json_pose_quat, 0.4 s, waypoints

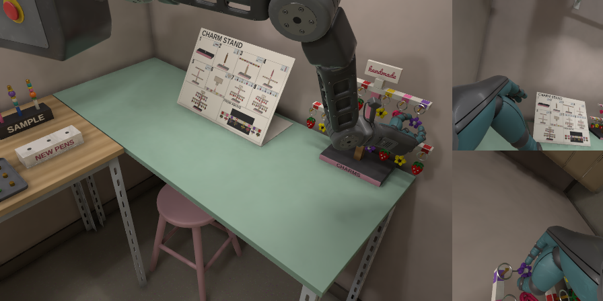R 336 -819 225, 95 -31 1, -27 -84 -47, 15, tips 15 26 124, 15 67 125, 7 45 63, -10 43 56. L 242 254 328, 15 -84 -52, -92 7 -38, 96, tips 15 12 123, 21 -106 124, 4 -106 125, -13 -107 122. Base. Camera -551 -703 724, 72 33 -61, 41 -91 0
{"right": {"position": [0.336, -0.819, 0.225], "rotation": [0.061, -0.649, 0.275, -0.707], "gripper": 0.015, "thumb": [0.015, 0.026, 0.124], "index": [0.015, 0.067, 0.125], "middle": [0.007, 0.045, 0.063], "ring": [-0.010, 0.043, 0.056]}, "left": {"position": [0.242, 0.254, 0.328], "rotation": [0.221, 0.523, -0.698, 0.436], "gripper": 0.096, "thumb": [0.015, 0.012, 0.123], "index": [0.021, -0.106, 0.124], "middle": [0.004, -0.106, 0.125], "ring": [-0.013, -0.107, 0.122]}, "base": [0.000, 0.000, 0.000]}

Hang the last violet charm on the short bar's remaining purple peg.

{"right": {"position": [0.345, -0.822, 0.214], "gripper": 0.001, "thumb": [0.015, 0.032, 0.123], "index": [0.016, 0.060, 0.123], "middle": [0.007, 0.046, 0.063]}}
